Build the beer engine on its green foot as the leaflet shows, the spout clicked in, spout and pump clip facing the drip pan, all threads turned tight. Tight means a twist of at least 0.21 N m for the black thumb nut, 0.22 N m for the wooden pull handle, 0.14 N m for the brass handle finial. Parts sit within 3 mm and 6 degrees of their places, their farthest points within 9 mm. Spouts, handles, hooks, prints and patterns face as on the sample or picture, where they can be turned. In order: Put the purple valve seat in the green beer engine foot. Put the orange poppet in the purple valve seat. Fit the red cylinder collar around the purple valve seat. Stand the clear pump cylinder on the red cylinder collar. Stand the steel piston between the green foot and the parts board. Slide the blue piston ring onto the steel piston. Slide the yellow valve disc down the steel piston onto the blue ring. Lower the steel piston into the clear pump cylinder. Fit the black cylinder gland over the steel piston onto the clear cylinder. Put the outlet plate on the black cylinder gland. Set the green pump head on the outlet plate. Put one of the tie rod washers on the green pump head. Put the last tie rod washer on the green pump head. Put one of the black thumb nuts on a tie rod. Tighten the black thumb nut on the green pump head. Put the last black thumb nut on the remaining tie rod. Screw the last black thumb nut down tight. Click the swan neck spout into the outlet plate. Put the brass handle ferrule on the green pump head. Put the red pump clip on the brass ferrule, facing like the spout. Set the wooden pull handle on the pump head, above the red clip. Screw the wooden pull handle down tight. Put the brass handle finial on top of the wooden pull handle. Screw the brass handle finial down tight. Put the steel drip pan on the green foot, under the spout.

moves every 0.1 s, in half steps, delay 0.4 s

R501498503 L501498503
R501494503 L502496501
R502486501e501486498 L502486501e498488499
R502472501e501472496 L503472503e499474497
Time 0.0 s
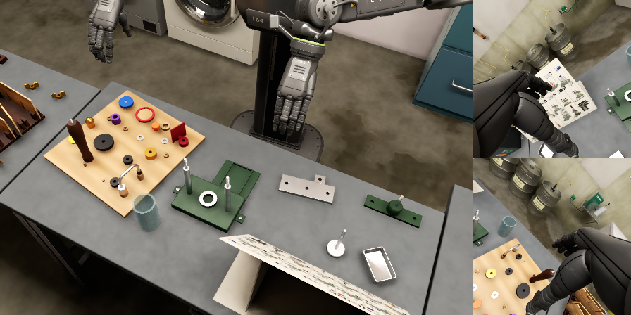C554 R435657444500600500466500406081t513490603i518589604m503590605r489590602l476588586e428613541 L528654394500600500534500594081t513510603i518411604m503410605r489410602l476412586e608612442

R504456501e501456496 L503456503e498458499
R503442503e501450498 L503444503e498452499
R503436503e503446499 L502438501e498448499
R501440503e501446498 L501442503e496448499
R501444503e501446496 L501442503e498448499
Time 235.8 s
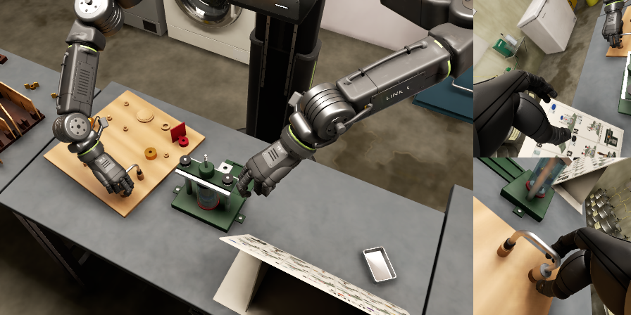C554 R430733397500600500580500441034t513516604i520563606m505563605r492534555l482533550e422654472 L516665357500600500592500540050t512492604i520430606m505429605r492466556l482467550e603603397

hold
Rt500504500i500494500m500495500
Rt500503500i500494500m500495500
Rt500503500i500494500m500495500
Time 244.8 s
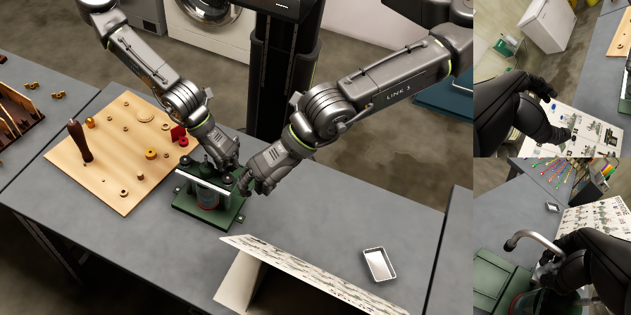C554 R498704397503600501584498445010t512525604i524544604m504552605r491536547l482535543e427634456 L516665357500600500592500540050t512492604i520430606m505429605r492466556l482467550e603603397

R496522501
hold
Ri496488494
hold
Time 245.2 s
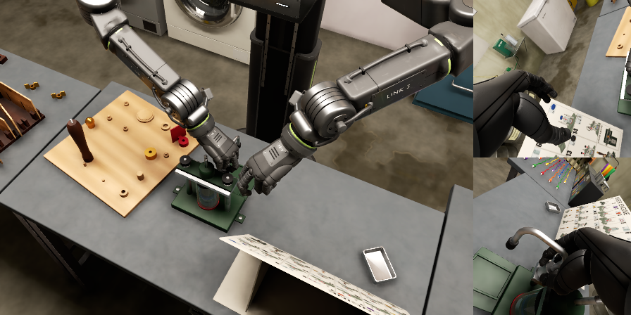C554 R498705397503600501584498446010t512526603i523544604m504552605r491536547l482535543e427635456 L516665357500600500592500540050t512492604i520430606m505429605r492466556l482467550e602603397

hold
R495514496
R497506497
R497500497
R499494497
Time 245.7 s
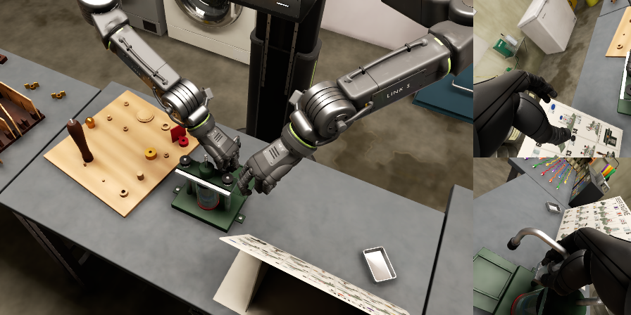C554 R498705397503600501584498446011t510526603i520547604m503553605r491536547l482535543e427635456 L516665358500600500592500540050t512492604i520430606m505429605r492466556l482467550e602603397

R499494497
hold
hold
Rt504520493i497490496m501489495
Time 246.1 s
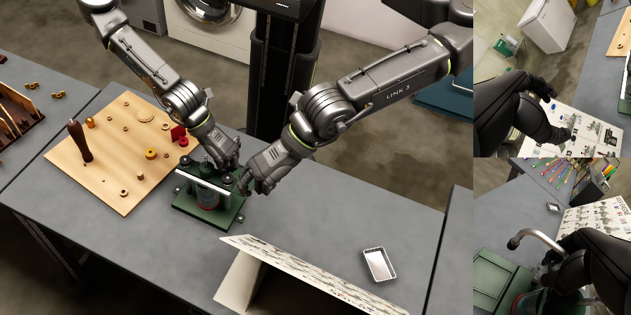C554 R498705397503600502584499446011t511526603i520547605m503553605r491536547l482535543e427635456 L516665357500600500592500540050t512492604i520430606m505429605r492466556l482467550e602603397

Rt501507498i499497499m501496499
Rt500499500i500501500m500501500
Rt500499500i500501500
Rt500499500i500501500m500502500
R498498499t500499500i499501500m500502500
Rt500496500i500506500m500506500r500499501l500499501
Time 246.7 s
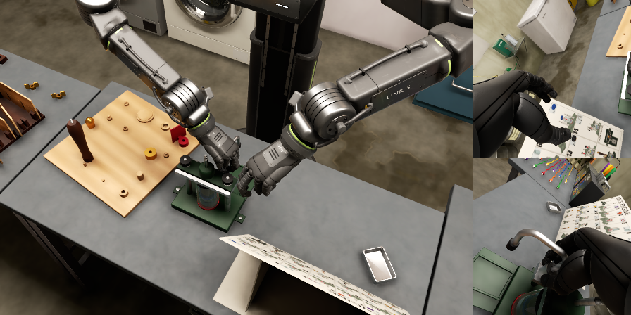C554 R498705397503600502584499446013t511525604i521548605m503554606r491536547l482535543e427635456 L516665357500600500592500540050t512492604i520430606m505429605r492466556l482467550e603603397

Rt501492500i500512499m501507500r500500503l500500502
Ri499513499r500499504l500499503
Rt501497500i499507500m501502500l501497503
R501496504i499501501m501500500r500498504l501498504
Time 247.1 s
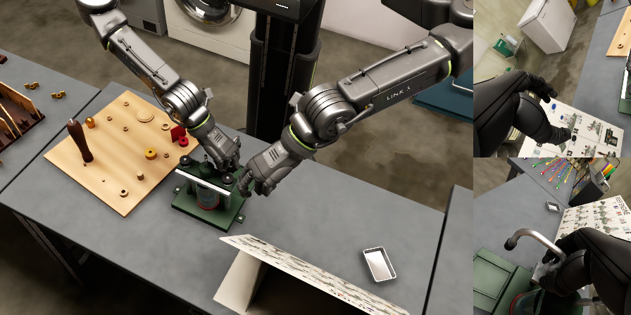C554 R498704396503600502584499445019t511522604i521551606m503556606r491536547l482535543e427635456 L516665357500600500592500540050t512492604i520430606m505429605r492466556l482467550e603603397

R499478504m501500500r500499504
R496456505500502500500t501497501i500502500m501503500r500499503l500500502e492468499
R489424507500506500500t501494501i500506500m500507500r500500502l500500501
R483406513500510500500l500500501
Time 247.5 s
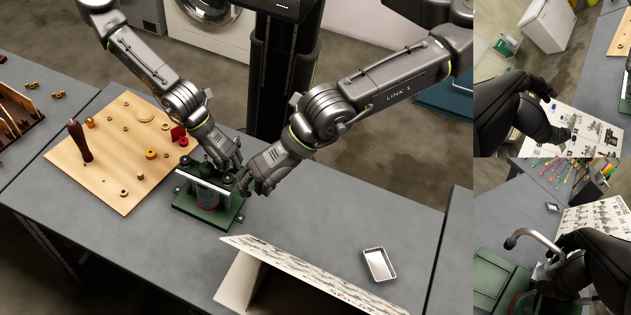C554 R498704396503600502584499445034t512516604i520563605m504562606r491534552l482533547e427634456 L516665357500600500592500540050t512492604i520430606m505429605r492466556l482467550e603603397

R470410522500518500500
R454434532500526500500
R439468539500534500500
R431496545500540500500
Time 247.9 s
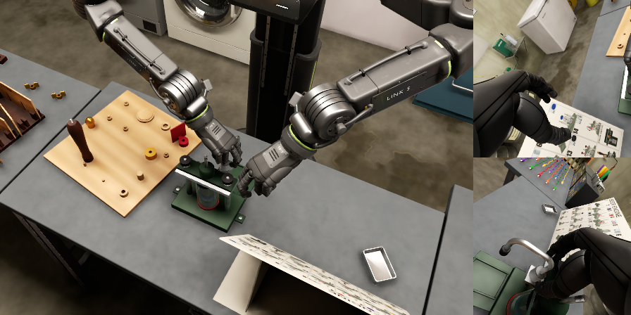C554 R497696397502600501583499444042t513512605i520567606m505567606r492534555l482533549e425630456 L516665357500600500592500540050t512492604i520430606m505429605r492466556l482467550e603603397

R426522548500542500500
R425538550499544502500
R425548550501544503500e461532569
R426554548501544503500e468536567
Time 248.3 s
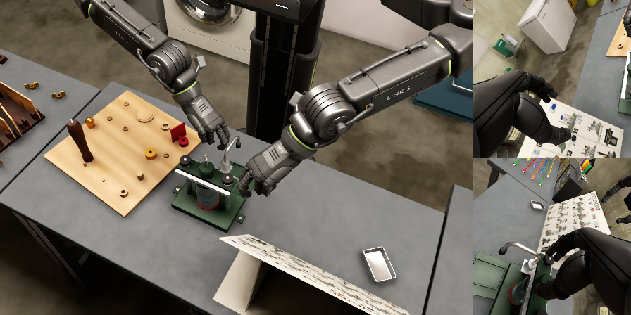C554 R489686402503600501572499431046t513510605i520568606m505569606r491534555l482533550e418621463 L516665357500600500592500540050t512492604i520430606m505429605r492466556l482467550e603603397

R424566547499544502500
R424578547499544502500
R423588549499546502500
R425592550501544503500
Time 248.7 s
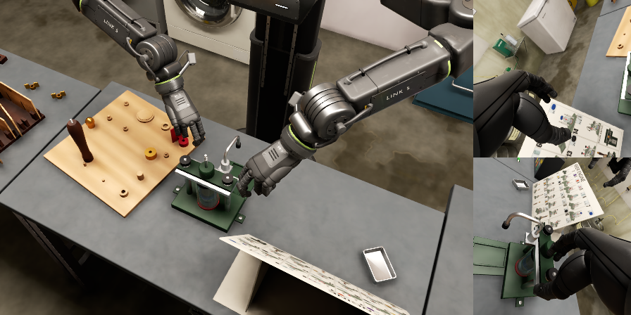C554 R474693411502600500549499413046t513510605i520568606m505569606r491534555l482533550e408626478 L516665357500600500592500540050t512492604i520430606m505429605r492466556l482467550e603603397

R426592548501544503500
R426592548499544502500
R427592546499544502500e504546552
R432588543499540502500e505538544
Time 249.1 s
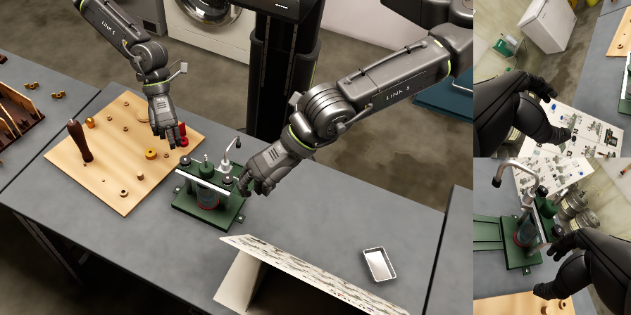C554 R463706418501600500527499404046t513510605i520569606m505569606r491534555l482533550e406634488 L516665357500600500592500540050t512492604i520430606m505429605r492466556l482467550e603603397

R447576535499532502500
R465560524499520502500
R483536513
R494516506499504502500
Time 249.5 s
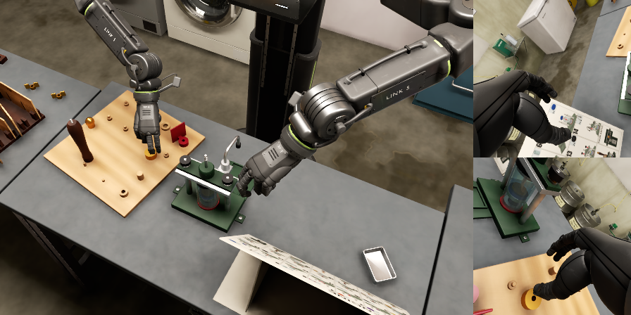C554 R448724426501600500498500400046t513510605i520569606m505569606r491534555l482533550e405645501 L516665357500600500592500540050t512492604i520430606m505429605r492466556l482467550e603603397

hold
hold
hold
hold
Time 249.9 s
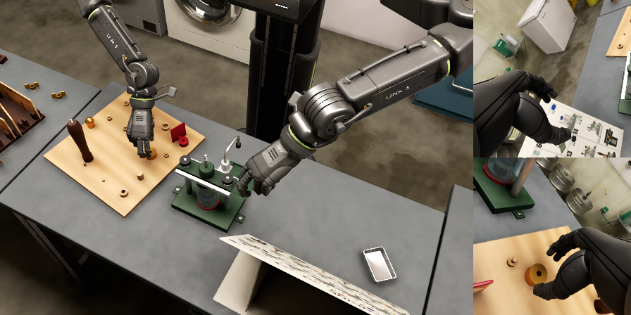C554 R444732429500600500490500401046t513510605i520569606m505569606r491534555l482533550e406648504 L516665357500600500592500540050t512492604i520430606m505429605r492466556l482467550e603603397

R502500501
R503500499
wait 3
R501516503
R501530503
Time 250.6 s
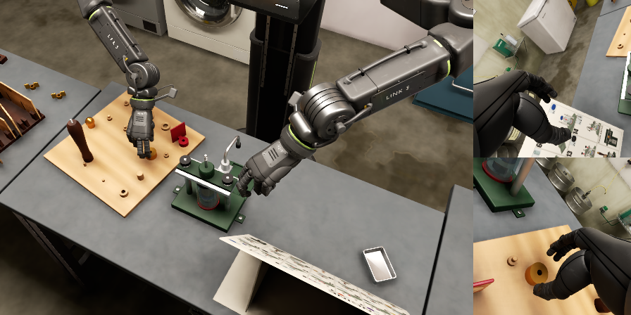C554 R444732429500600499489499401046t513510605i520569606m505569606r491534555l482533550e407649504 L516665357500600500592500540050t512492604i520430606m505429605r492466556l482467550e603603397

R501536503503500499500
R501530503
R501518503
hold
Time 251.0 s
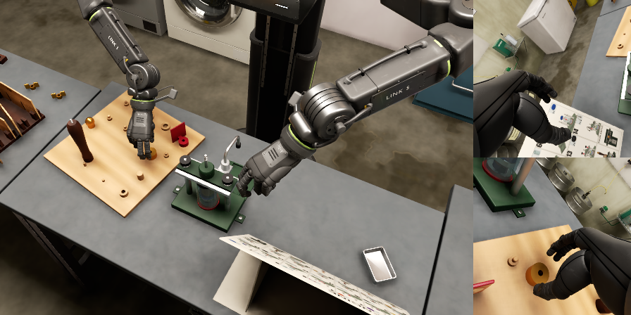C554 R444734429500600500489499401046t513510605i520569606m505569606r491534555l482533550e407650503 L516665357500600500592500540050t512492604i520430606m505429605r492466556l482467550e603603397

hold
Rt500503500i500497500m500497500
Rt500505500i500495500m500495500
Rt500506500m500495500
